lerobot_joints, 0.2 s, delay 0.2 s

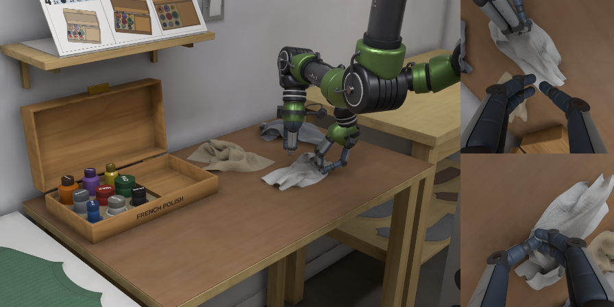R joints -28 1 74 -8 -88 -31, 416 -27 834, 20 36 -91, 45 79 41, 0, tips 0 -3 141, 12 4 143, -12 6 144. L joints -19 -2 93 -10 -110 -26, 433 99 928, 24 -21 -95, -68 66 -32, 5, tips 0 12 146, 12 -11 147, -12 -10 147. Torso joints 826. Base. Camera -589 1169 1527, 71 -59 -39, -64 -77 1
{"right_j1.pos": -27.6, "right_j2.pos": 1.0, "right_j3.pos": 73.6, "right_j4.pos": -8.1, "right_j5.pos": -88.1, "right_j6.pos": -31.5, "right_grip.pos": 0, "right_thumb_x.pos": 0.0, "right_thumb_y.pos": -3.0, "right_thumb_z.pos": 140.8, "right_index_x.pos": 11.5, "right_index_y.pos": 4.4, "right_index_z.pos": 143.3, "right_middle_x.pos": -11.5, "right_middle_y.pos": 6.2, "right_middle_z.pos": 143.9, "left_j1.pos": -19.1, "left_j2.pos": -2.0, "left_j3.pos": 93.4, "left_j4.pos": -9.9, "left_j5.pos": -110.4, "left_j6.pos": -26.4, "left_grip.pos": 4, "left_thumb_x.pos": 0.0, "left_thumb_y.pos": 11.6, "left_thumb_z.pos": 145.5, "left_index_x.pos": 11.5, "left_index_y.pos": -10.5, "left_index_z.pos": 146.7, "left_middle_x.pos": -11.5, "left_middle_y.pos": -10.1, "left_middle_z.pos": 146.8, "t1.pos": 826.2, "forward.pos": 0.0, "left.pos": 0.0, "turn_left.pos": 0.0}

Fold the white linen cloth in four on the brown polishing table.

{"right_j1.pos": -27.6, "right_j2.pos": 1.2, "right_j3.pos": 72.9, "right_j4.pos": -8.0, "right_j5.pos": -87.8, "right_j6.pos": -31.5, "right_grip.pos": 0, "right_thumb_x.pos": 0.0, "right_thumb_y.pos": 14.5, "right_thumb_z.pos": 129.2, "right_index_x.pos": 11.5, "right_index_y.pos": -9.8, "right_index_z.pos": 135.9, "right_middle_x.pos": -11.5, "right_middle_y.pos": -10.7, "right_middle_z.pos": 135.1, "left_j1.pos": -16.4, "left_j2.pos": -0.8, "left_j3.pos": 86.9, "left_j4.pos": -7.0, "left_j5.pos": -110.6, "left_j6.pos": -13.3, "left_grip.pos": 18, "left_thumb_x.pos": 0.0, "left_thumb_y.pos": 20.8, "left_thumb_z.pos": 145.6, "left_index_x.pos": 11.5, "left_index_y.pos": -19.7, "left_index_z.pos": 146.8, "left_middle_x.pos": -11.5, "left_middle_y.pos": -19.0, "left_middle_z.pos": 146.9, "t1.pos": 826.0, "forward.pos": 0.0, "left.pos": 0.2, "turn_left.pos": 0.0}
